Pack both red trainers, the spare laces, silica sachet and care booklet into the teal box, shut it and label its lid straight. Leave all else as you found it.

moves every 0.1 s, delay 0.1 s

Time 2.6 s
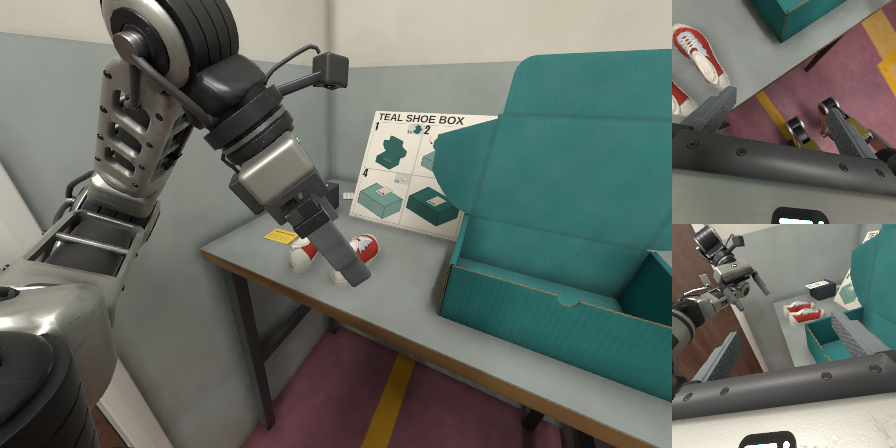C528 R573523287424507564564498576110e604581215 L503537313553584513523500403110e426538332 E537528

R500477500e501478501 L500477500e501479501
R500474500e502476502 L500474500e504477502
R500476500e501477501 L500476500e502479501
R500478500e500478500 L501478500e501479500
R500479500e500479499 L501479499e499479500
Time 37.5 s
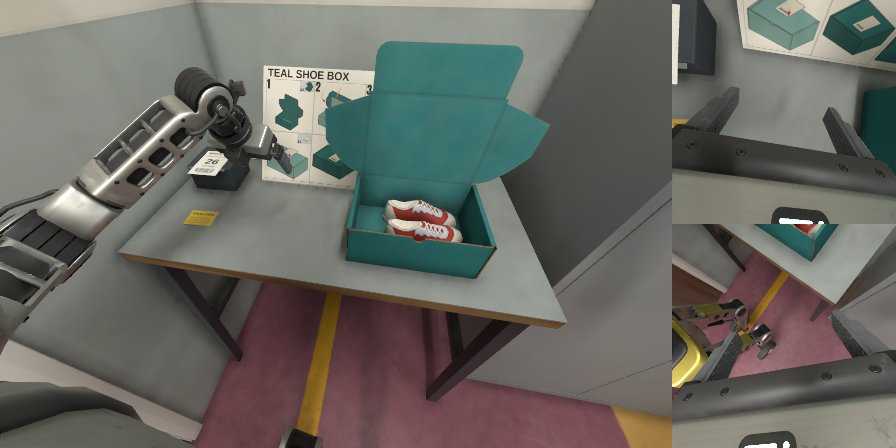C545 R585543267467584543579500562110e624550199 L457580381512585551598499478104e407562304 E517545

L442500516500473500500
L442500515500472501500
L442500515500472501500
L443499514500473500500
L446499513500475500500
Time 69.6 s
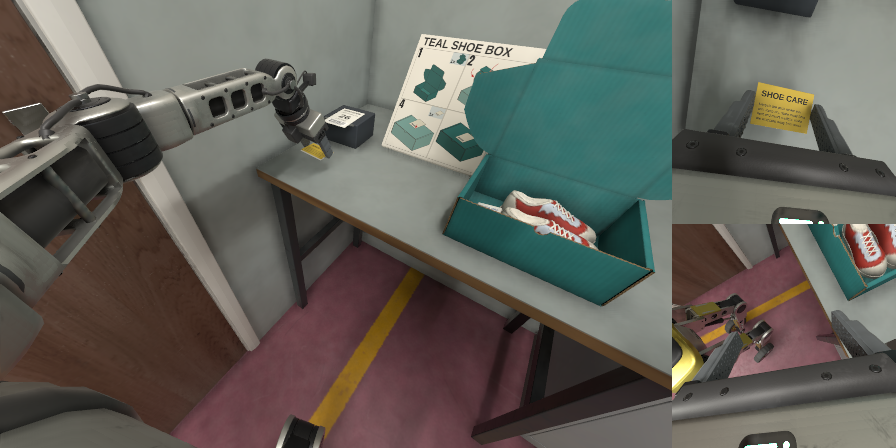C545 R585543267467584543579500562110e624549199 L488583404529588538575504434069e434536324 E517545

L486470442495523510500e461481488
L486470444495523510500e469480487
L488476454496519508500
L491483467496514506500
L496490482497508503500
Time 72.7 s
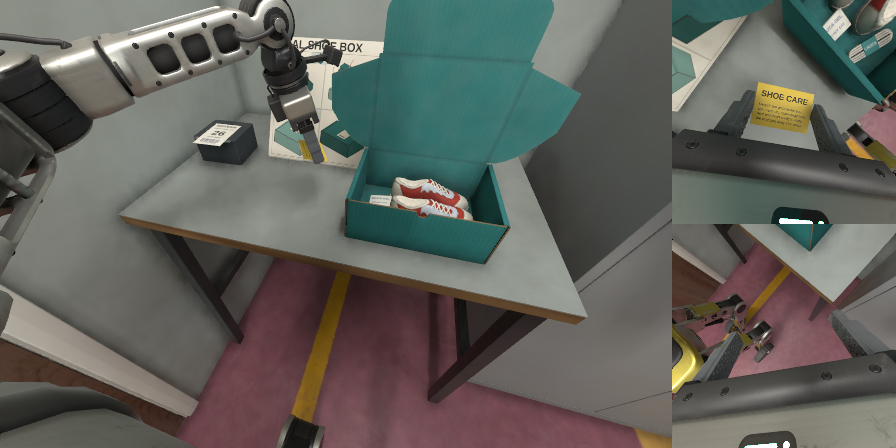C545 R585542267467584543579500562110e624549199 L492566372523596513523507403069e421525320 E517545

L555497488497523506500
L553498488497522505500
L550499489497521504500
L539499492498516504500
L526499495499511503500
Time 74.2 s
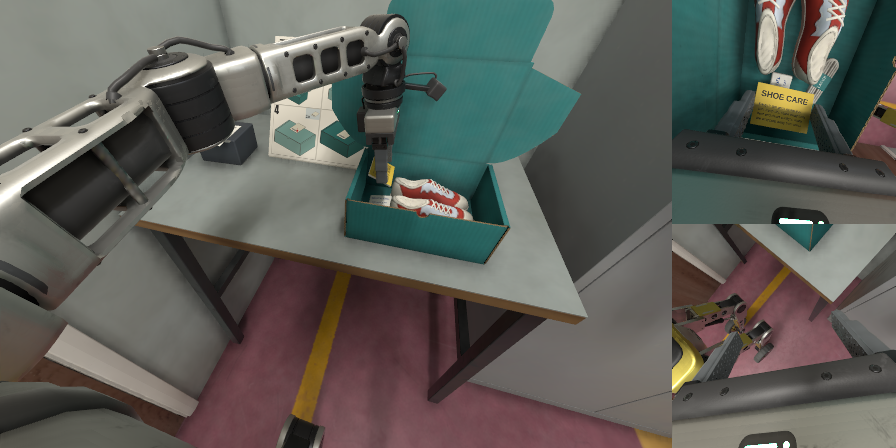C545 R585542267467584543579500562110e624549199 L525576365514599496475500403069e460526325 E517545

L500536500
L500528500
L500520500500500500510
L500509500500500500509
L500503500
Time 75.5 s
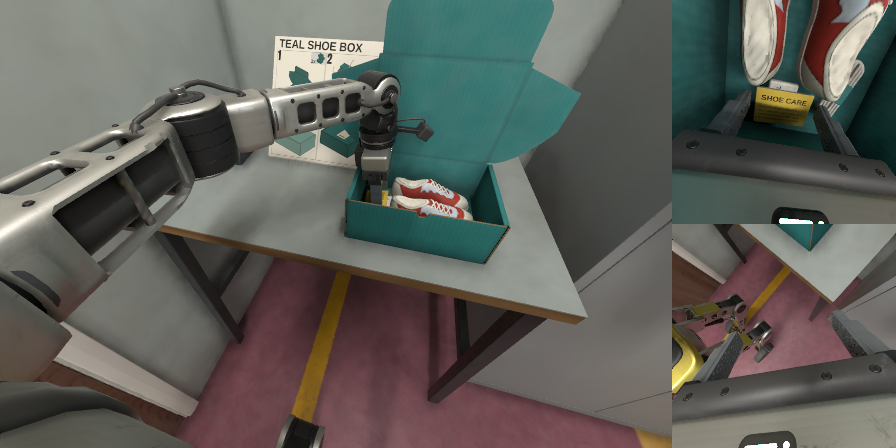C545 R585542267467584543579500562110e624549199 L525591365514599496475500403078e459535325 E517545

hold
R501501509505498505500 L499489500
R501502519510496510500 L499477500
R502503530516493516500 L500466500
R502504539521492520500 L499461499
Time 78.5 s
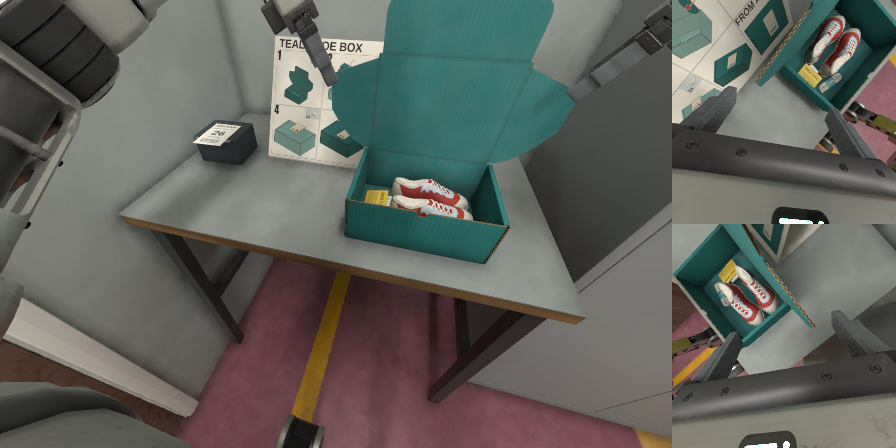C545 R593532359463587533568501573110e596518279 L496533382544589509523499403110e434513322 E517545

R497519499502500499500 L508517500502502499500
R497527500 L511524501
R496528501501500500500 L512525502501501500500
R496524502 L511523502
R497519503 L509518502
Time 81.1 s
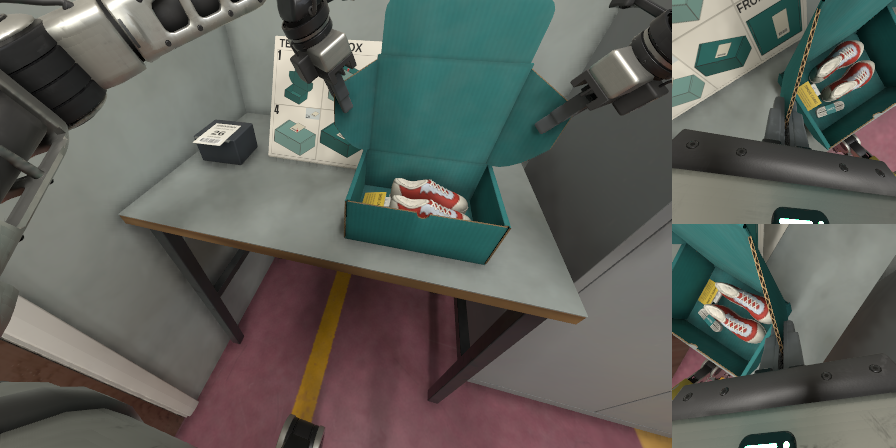C545 R585547357478585547589498545002e607540271 L506547376539588527555502416002e427518322 E517545

R490502496499527500500 L509502489499474500500
R489502497499527501500 L511503489499473500500
R489502498499527501500 L513503490499473500500
R489502499500526501500 L513503491500474499500
R489504498503524500500 L512505490502477498500
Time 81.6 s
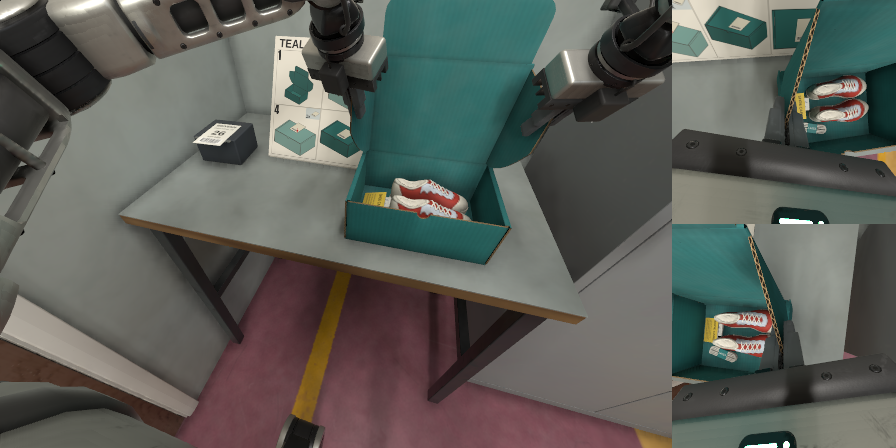C545 R578547355501584554600500500002e605542273 L511547371523587543587501451002e432514322 E517545

R490506496506521500500 L511507489506480497500
R492509493510515499500e503508495 L507511488509486496500
R494512491513510498500e510510488 L503513487512492495500
R495514489515505497500 L500516487515497495500
R497516488515501496500 L498518487516500496500
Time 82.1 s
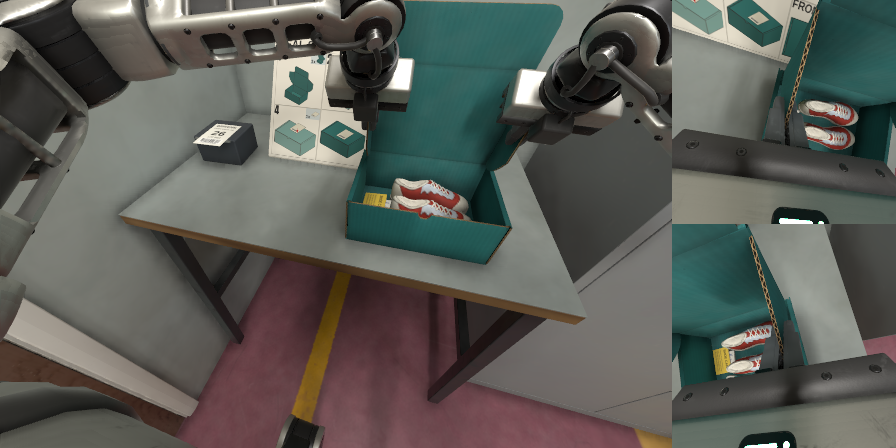C545 R573550352520574564595502468002e605546272 L515550365513578562598499481002e437513323 E517545

R499516488514498495500 L496518489515502497500e489509500
R500515489512496494500 L495518491513504498500e489510500
R501513491510496494500 L495516493511505499500e489511500
R501511493507496495500 L495515494509505500500e492508499
R501507496503497497500 L496510496504503500500e494505499
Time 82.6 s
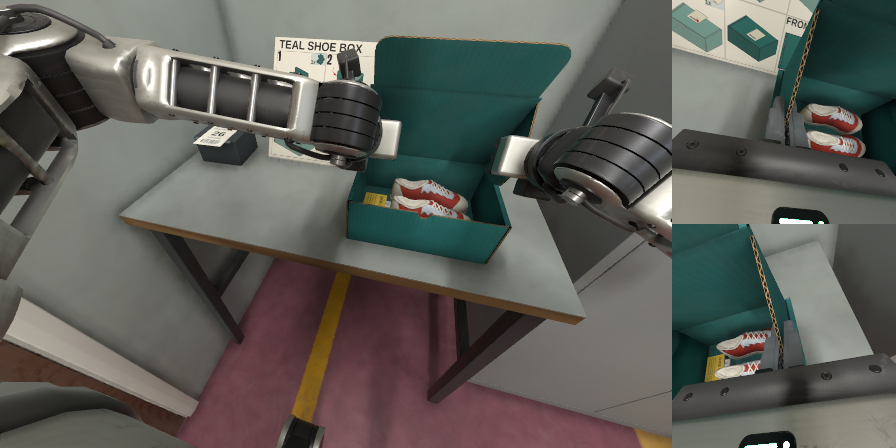C545 R572558346523550583596502473002e612555258 L513558360520555581597499476002e431519323 E517545

L498506498
R500502500
L499505499498500500500
hold
hold
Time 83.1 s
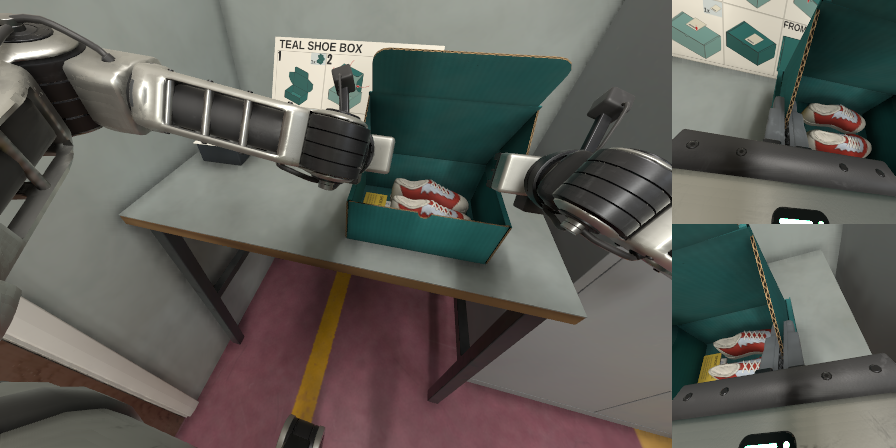C545 R572559345522545586597500476002e614557255 L512559359522550584596501474002e430520323 E517545

R500502500498501500518
hold
hold
R500499501
R499500500
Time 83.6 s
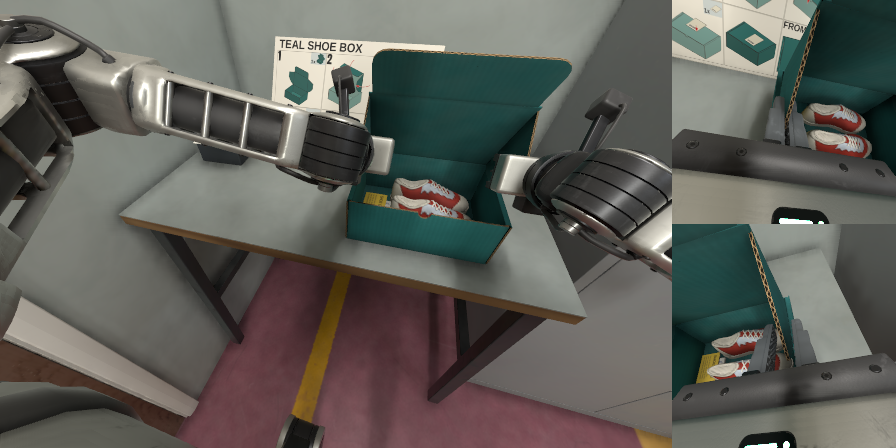C545 R572560345523546586597500475020e614557255 L512560359522549584596501474002e430520323 E517545

R498504493
R496509486
R495512481
R497512481e510492489
R509505484500499500500e515483483
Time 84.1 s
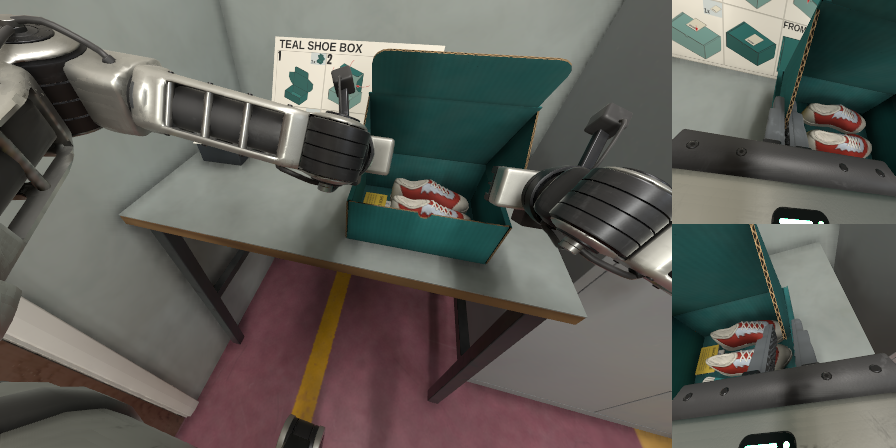C545 R571563340523547586597500475020e615558253 L512560359523549584596501474002e430520323 E517545

R521494489499498500500e519481476
R519475490497490497500
R510455491495482493500
R499444491494477491500
R491441492493475490510
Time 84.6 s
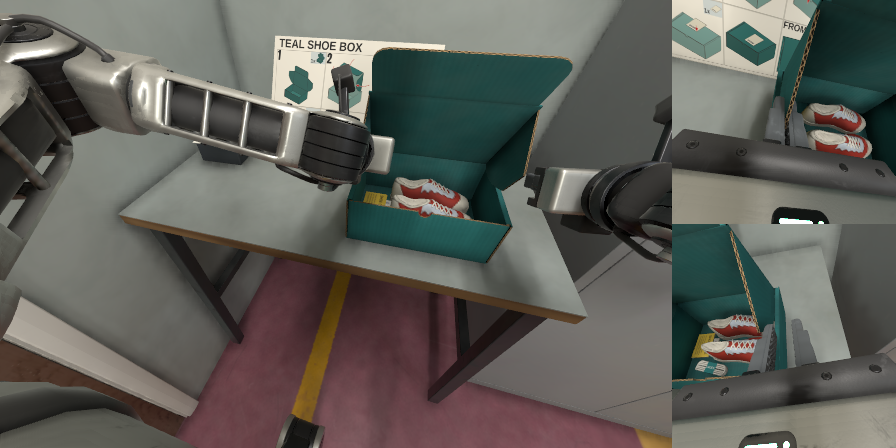C545 R577554333513549586599494488020e624546241 L512559359522549584596501474002e430520323 E517545

R488442493493474490500
R487445495493474490500
R484451499493474490500
R480458505493474490500
R476466512493473490500
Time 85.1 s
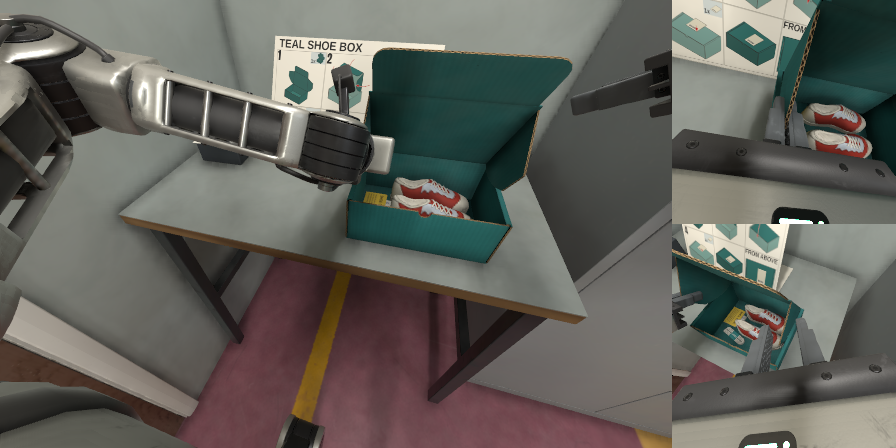C545 R572524330484560579591477535030e624530245 L512559359522549584596501474002e430520323 E517545

R473473518493473490500
R469482527493474490500
R466490534494475490500
R465497539494476490500
R465501540494477490500
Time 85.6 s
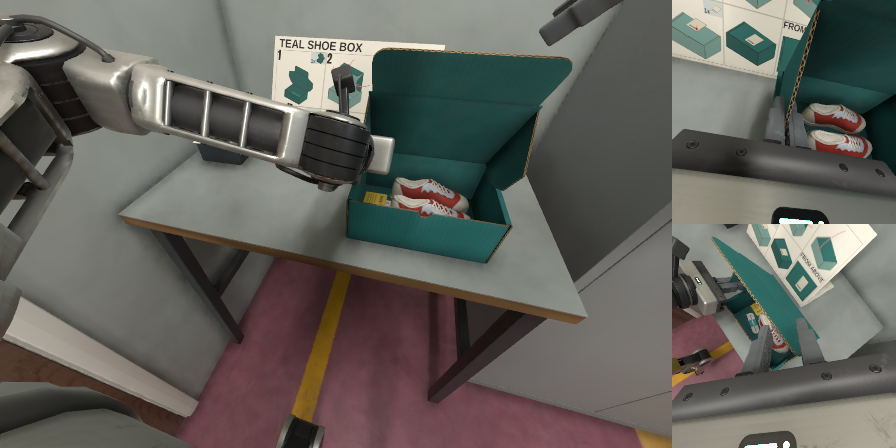C545 R556511341463574556558471576030e610518268 L512559359522549584596501474002e430520323 E517545

R469510535495480492500
R474519526497483494535
R484524509496490497500
R492525493494497500500
R497523489491500502500
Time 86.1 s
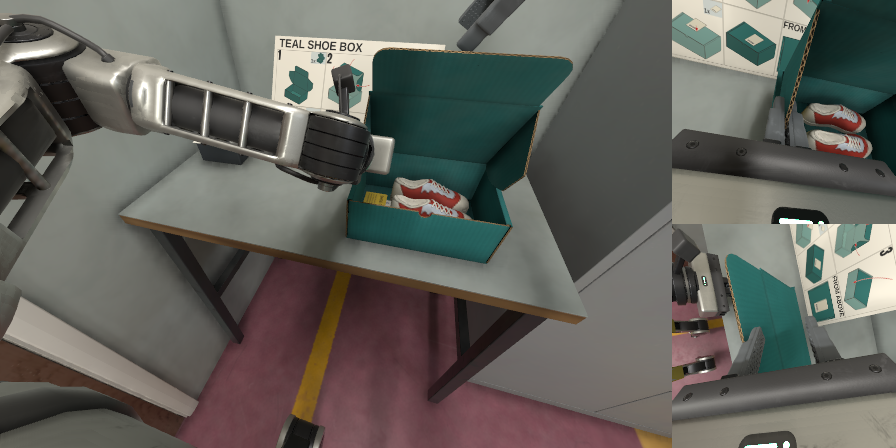C545 R542516356457583536526473593051e589513283 L512559359522549584596501474002e430520323 E517545

R499523494489501503515
R500524500488501503500
R501525501488500503500
R502527504488500502500
R503528505488501502500
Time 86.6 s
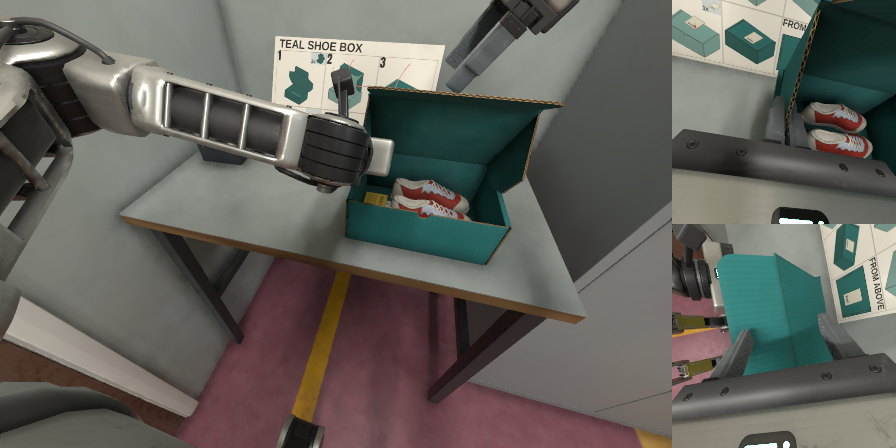C545 R540527352452586517525495597080e588517285 L512560359523550584596501473002e429520323 E517545

R503529507490501502500
R503530509491501502500
R503528511495501501500 L500501501498500500500
R503524510498501499471 L500502500
R502516507500501499500
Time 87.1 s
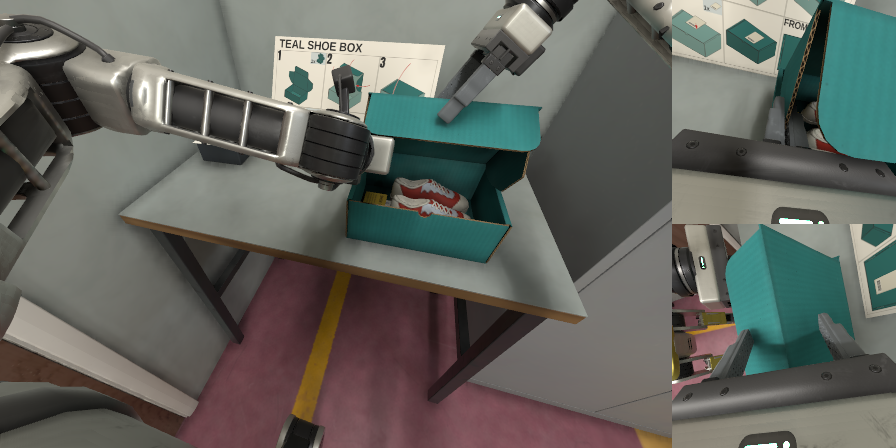C545 R540539354448585501524514596080e581520288 L512560359522550583596501474002e430520323 E517545

R502508505
hold
hold
hold
L501501499498501500518
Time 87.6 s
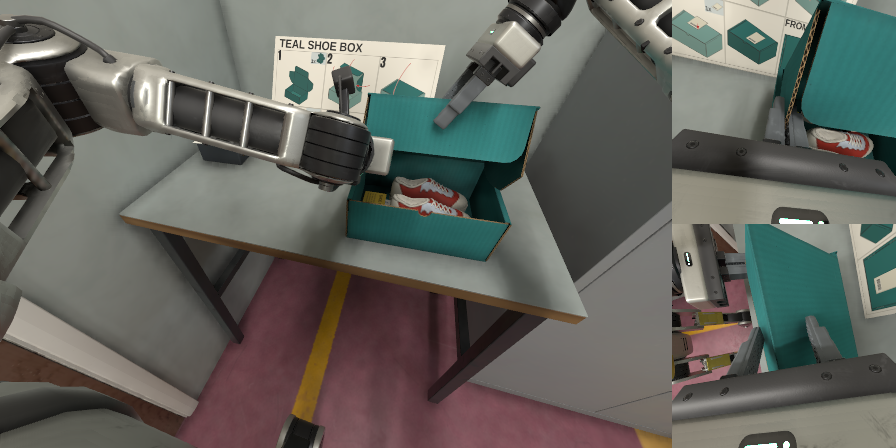C545 R541543356448585501524514596052e580521289 L512560359522550584597501474002e430520323 E517545

hold
hold
R502505502
L499502499
L498506492
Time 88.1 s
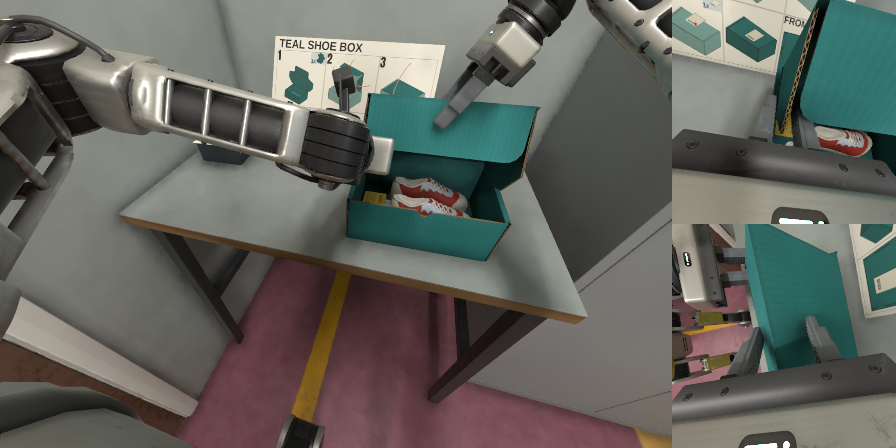C545 R541543356448585501524514596052e580521289 L512560359522551583596501473020e430520323 E517545

L496511485
L495513481
L490511484
L481504495
R502506500501501499500 L469499508500502503500e465496488
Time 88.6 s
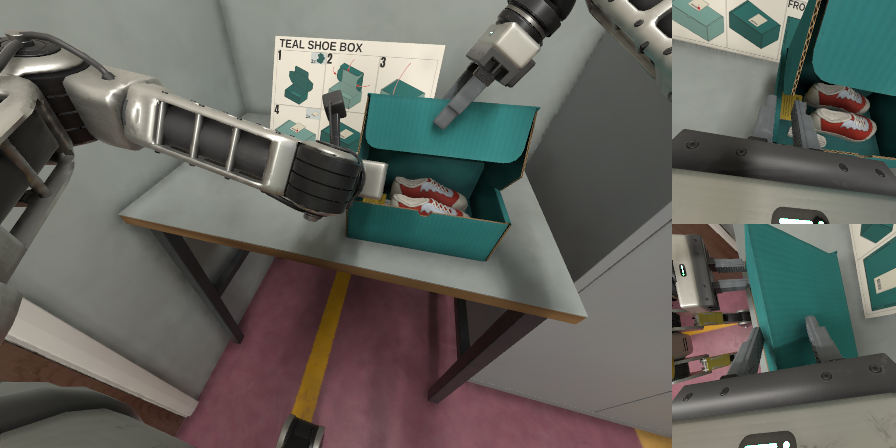C545 R541543356448585501524514596052e580521289 L509565351522551583596501473020e428522323 E517545

R501510497505501498500 L456498518502507510500e450491478
R500513494509501497500 L448500524503511516500e442493469
R499516491512501496500 L446503527503513521500e447498466
R499517490513501496500 L447503528503515523500e453501464
R499517490513501496500 L447503529504516524500e460501464
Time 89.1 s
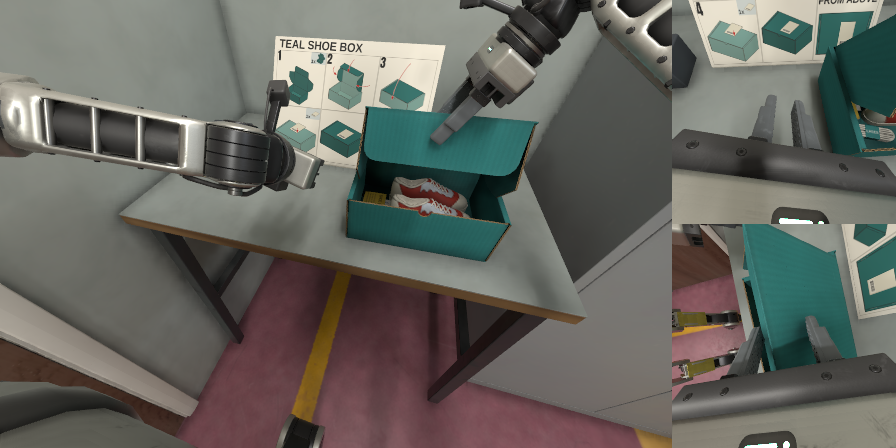C545 R540548352451586514525499597052e590528284 L484565362523554581587526458020e404521310 E517545

R499518491513501496500 L447504529504516524500
R499518492513500496500 L447504529504516524500
R499519493513500496500 L447504528504516525500
R500519494513501496500 L447504528504516525500
R500520494512501497500 L447504529504516524510
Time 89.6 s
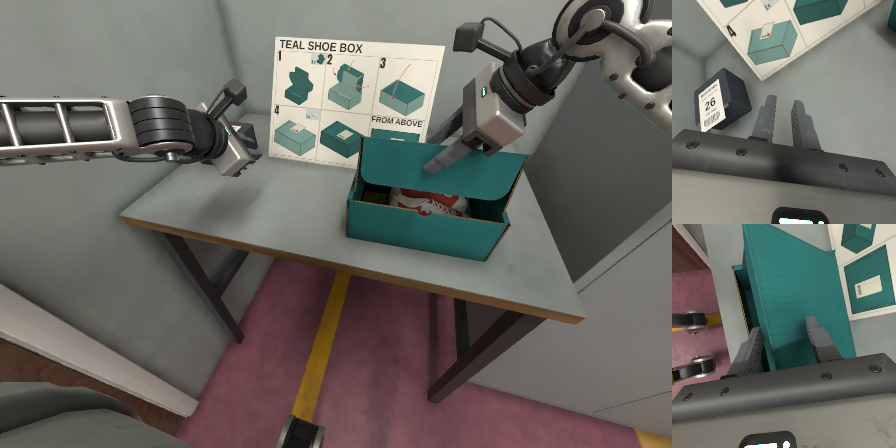C545 R539556347457583535524473593052e602537276 L455567377521558578552561440020e387523293 E517545

R500520495512500497500 L446504529504515524500
R500519496512500496500 L447503528504515525500
R500517497511501497500 L448504527504516524500
R500512495506501499509 L453504525504514522500
R499504492496500501500 L464503519503511517500
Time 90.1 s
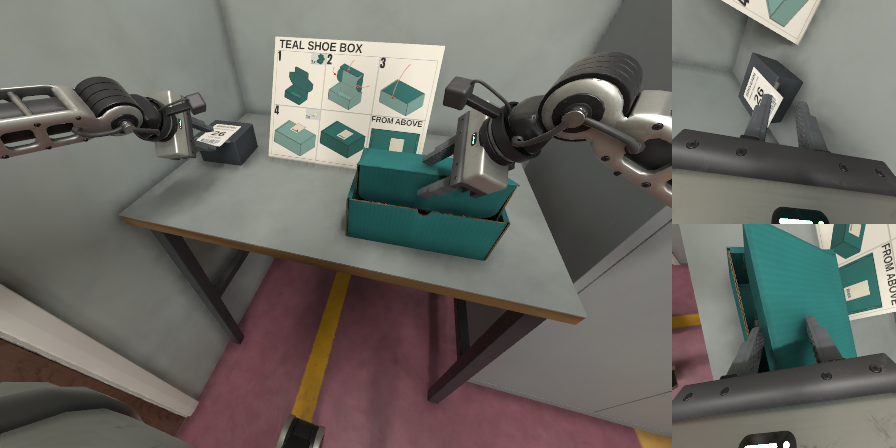C545 R538563345462577552523454586052e608544269 L430569390518561577508577437030e383526287 E517545

R498498490488500503510 L478501512502507511500
R497498490483500504500 L490500506501503505500
R498501491482500505513 L497500502500501502500
R498504490484500505500
R498506491486500504500
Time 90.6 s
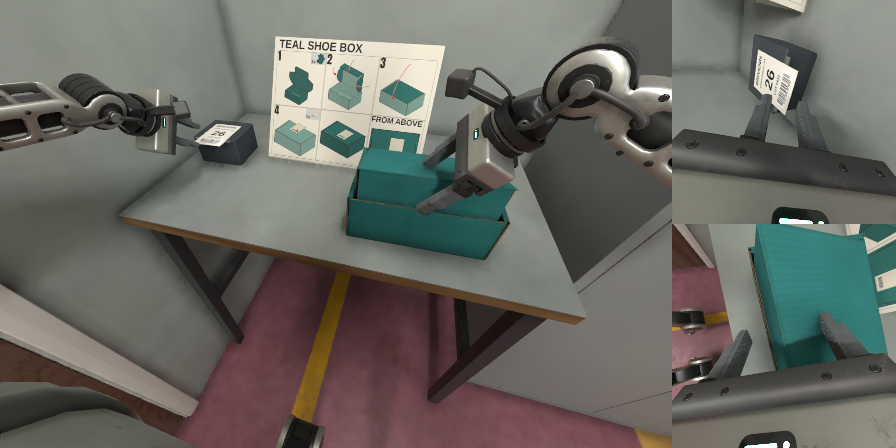C545 R537564340457584533525476594085e607542271 L418570396516562577488579440030e383525287 E517545

R498510493488500503500
R498514496491499502500
R499516498
R499515499499500500500
R500513499
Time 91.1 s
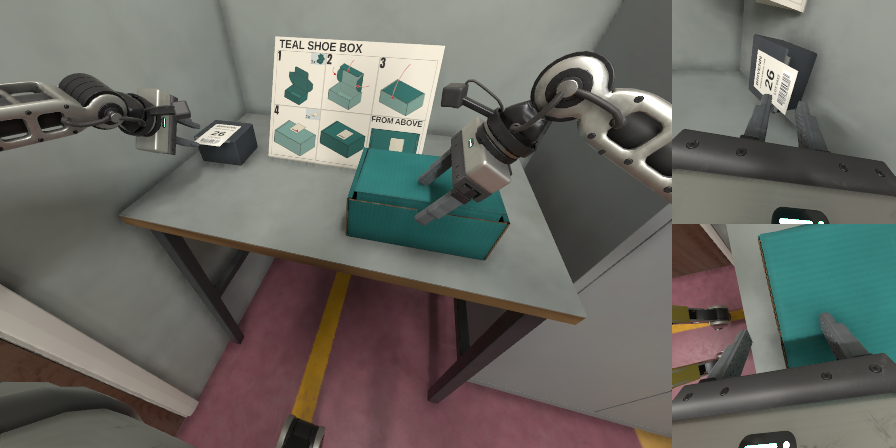C545 R536570337453586520525491596085e605544272 L418570396516562577488579440030e383525287 E517545

R500510500
R500507500
R500505500
L500500500
R500497500
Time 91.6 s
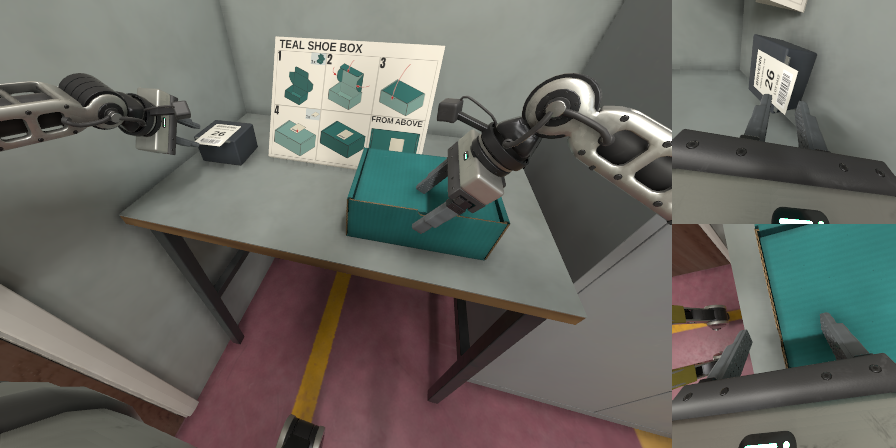C545 R536574337453586521526491596085e605546271 L418570396516562577488579440030e383525287 E517545

R501485500
R508472499500502501500
R524465496499507502500
R540465493499511503500
R550469492499514503500
